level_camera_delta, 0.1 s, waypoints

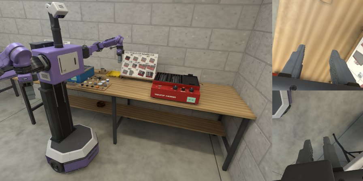R -507 367 657, 0 100 0, 53 0 -85, 24. L -151 400 1509, 1 100 0, 10 0 100, 49. Base. Camera 682, 2 43 90, 100 -4 0

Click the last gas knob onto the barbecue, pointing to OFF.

R502501499500500500500 L501500500500500500500 B440499517
